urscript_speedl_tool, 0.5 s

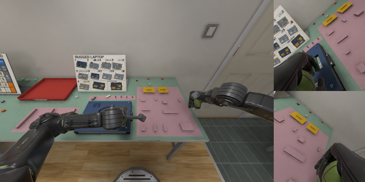R 302 412 326, -1 100 -1, 1 1 100, 0, tips 21 44 80, 17 46 124, 6 43 75, -10 41 66, -23 39 59. L -70 470 271, -1 100 0, 0 0 -100, 8, tips 18 -30 106, 18 -63 108, 6 -44 74, -10 -40 66, -22 -39 59. Base. Head 0 42. Camera 1320, 0 67 74, 100 0 0

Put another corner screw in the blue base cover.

speedl(in_tool([0.001, 0.001, 0.000, 0.00, 0.00, 0.00]), a=5) # right
rq_move(255) # right
set_thumb([0.000, 0.000, 0.000]) # right
set_index([0.000, 0.000, 0.000]) # right
set_middle([0.000, 0.000, 0.000]) # right
set_ring([0.000, 0.000, 0.000]) # right
set_little([0.000, 0.000, 0.000]) # right
speedl(in_tool([-0.051, -0.212, 0.002, 0.00, 0.01, 0.00]), a=5) # left
rq_move(233) # left
set_thumb([0.000, 0.000, 0.000]) # left
set_index([0.000, 0.000, 0.000]) # left
set_middle([0.000, 0.000, 0.000]) # left
set_ring([0.000, 0.000, 0.000]) # left
set_little([0.000, 0.000, 0.000]) # left
set_base([0.000, 0.000, 0.000])
set_head([0.00, 0.00])
